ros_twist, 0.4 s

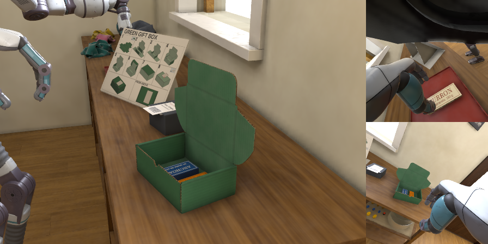R 478 -428 300, 22 8 -97, 91 34 24, 48, tips 22 24 153, 29 92 155, 5 92 154. L 309 835 135, 5 1 -100, -46 89 -1, 66, tips 21 -14 153, 30 -101 155, 6 -101 155. Base. Camera 895 -1093 535, -14 91 -38, 99 15 -1

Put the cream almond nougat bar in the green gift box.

right_twist: {linear: {x: 0.000, y: 0.000, z: 0.000}, angular: {x: 0.00, y: 0.00, z: 0.00}}
right_gripper: {position: 0.048}
right_thumb: {thumb_x: 0.000, thumb_y: 0.000, thumb_z: 0.000}
right_index: {index_x: 0.000, index_y: 0.000, index_z: 0.000}
right_middle: {middle_x: 0.000, middle_y: 0.000, middle_z: 0.000}
left_twist: {linear: {x: -0.002, y: -0.013, z: -0.132}, angular: {x: -0.04, y: 0.09, z: 0.00}}
left_gripper: {position: 0.066}
left_thumb: {thumb_x: 0.000, thumb_y: 0.000, thumb_z: 0.000}
left_index: {index_x: 0.000, index_y: 0.000, index_z: 0.000}
left_middle: {middle_x: 0.000, middle_y: 0.000, middle_z: 0.000}
cmd_vel: {linear: {x: 0.000, y: 0.000}, angular: {z: 0.000}}
